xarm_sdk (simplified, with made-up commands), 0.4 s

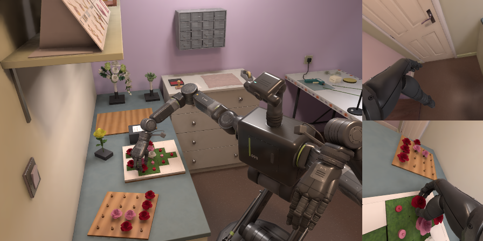R 404 -519 61, 0 0 -100, 94 35 0, 34, tips 15 21 125, 24 69 126, 6 71 125, -11 43 56, -22 42 51. L 454 329 421, 0 0 -100, -100 0 0, 96, tips 15 12 123, 21 -106 124, 4 -106 125, -13 -107 122, -28 -104 102. Base. Camera 1027 518 973, -58 -66 -48, -75 67 -3
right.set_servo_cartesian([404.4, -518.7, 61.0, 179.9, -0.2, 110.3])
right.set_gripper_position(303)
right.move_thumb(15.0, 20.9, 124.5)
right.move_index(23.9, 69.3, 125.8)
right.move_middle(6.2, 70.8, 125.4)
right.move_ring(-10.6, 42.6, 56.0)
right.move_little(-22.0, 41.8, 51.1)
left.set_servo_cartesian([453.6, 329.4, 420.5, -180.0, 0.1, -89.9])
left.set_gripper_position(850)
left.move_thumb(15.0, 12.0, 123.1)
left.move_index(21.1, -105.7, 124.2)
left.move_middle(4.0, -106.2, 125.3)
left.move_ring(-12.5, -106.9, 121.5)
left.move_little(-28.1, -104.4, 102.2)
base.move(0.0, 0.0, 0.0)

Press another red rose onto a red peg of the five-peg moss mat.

right.set_servo_cartesian([403.9, -518.4, 56.9, 179.9, -0.2, 110.3])
right.set_gripper_position(178)
right.move_thumb(15.4, 27.6, 123.6)
right.move_index(23.5, 66.2, 124.7)
right.move_middle(6.3, 67.7, 124.5)
right.move_ring(-10.6, 42.6, 57.5)
right.move_little(-21.2, 40.9, 51.9)
left.set_servo_cartesian([453.8, 329.5, 420.0, -180.0, 0.1, -89.9])
base.move(-0.2, 0.1, 0.0)
